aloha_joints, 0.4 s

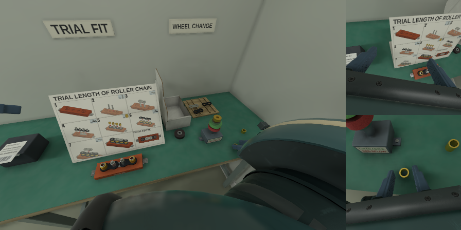R joints 47 122 -111 132 -53 -16 -51, 228 -464 37, 67 -1 -74, 1 -100 2, 38. L joints 110 69 -89 110 -80 61 6, 512 244 333, 56 -43 -71, -61 -80 1, 110. Torso joints 395. Base. Head -29 42. Camera 103 -40 510, 65 -35 -67, -48 -88 0
[1.916, 1.213, -1.552, 1.916, -1.399, 1.067, 0.097, 1.00, 0.827, 2.136, -1.937, 2.307, -0.919, -0.278, -0.886, 0.35, 0.395, 0.000, 0.000, 0.000, -0.498, 0.735]

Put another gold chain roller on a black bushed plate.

[1.916, 1.213, -1.552, 1.915, -1.399, 1.067, 0.096, 1.00, 0.817, 2.051, -1.950, 2.265, -0.897, -0.333, -0.896, 0.35, 0.395, 0.000, 0.000, 0.000, -0.497, 0.735]
